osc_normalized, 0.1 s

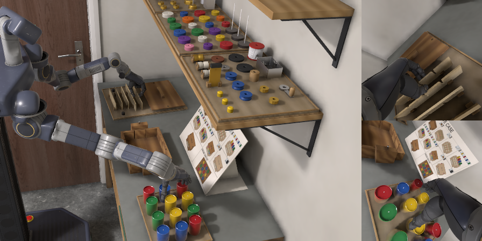R 569 -443 948, 0 0 -100, 73 68 0, 96, tips 15 -12 123, 21 106 124, 4 106 125, -13 107 122, -28 104 102. L 569 394 870, 0 0 -100, -100 4 0, 17, tips 15 -31 124, 24 -62 125, 6 -63 125, -10 -40 66, -22 -39 60. Base. Camera 269 -1533 2026, 23 80 -56, 97 -24 5

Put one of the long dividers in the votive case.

[0.000, 0.000, 0.000, 0.000, 0.000, 0.000, -1.00, 0.000, 0.000, 0.000, 0.000, 0.000, 0.000, 0.000, 0.000, 0.000, 0.000, 0.000, 0.000, 0.000, 0.000, 0.000, 0.000, 0.000, 0.000, 0.000, 0.000, 0.000, 0.97, 0.000, -0.006, 0.000, 0.000, 0.000, 0.000, 0.000, 0.000, 0.000, 0.000, 0.000, 0.000, 0.000, 0.000, 0.000, 0.000, 0.000, 0.000]
